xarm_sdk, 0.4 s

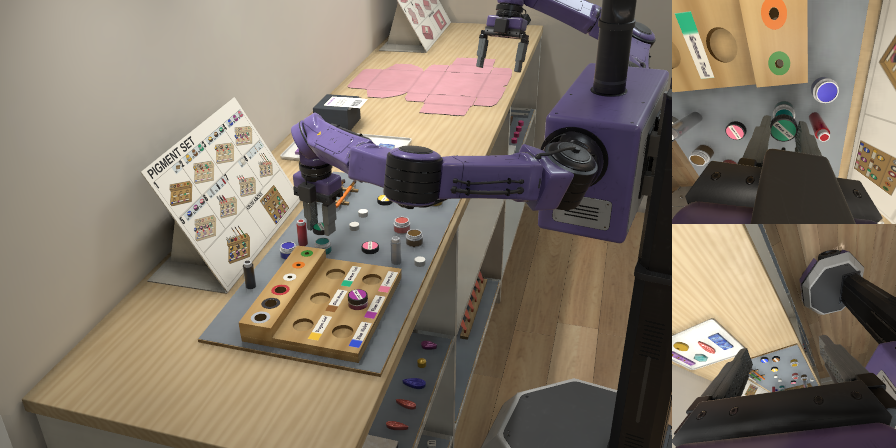R 401 -393 236, 2 39 -92, -100 6 0, 94. L 560 290 76, 0 0 -100, 99 -12 0, 37. Base. Camera -207 1497 885, 45 -75 -49, -87 -49 -6
right.set_servo_cartesian([400.8, -393.2, 235.9, -180.0, 22.8, -93.4])
right.set_gripper_position(850)
left.set_servo_cartesian([560.5, 289.6, 75.5, -179.8, 0.2, 83.0])
left.set_gripper_position(332)
base.move(0.0, 0.0, 0.0)

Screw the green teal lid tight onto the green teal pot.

right.set_servo_cartesian([400.8, -393.1, 235.9, -180.0, 22.8, -93.4])
left.set_servo_cartesian([560.6, 289.9, 66.3, -180.2, -0.2, 83.3])
left.set_gripper_position(3)
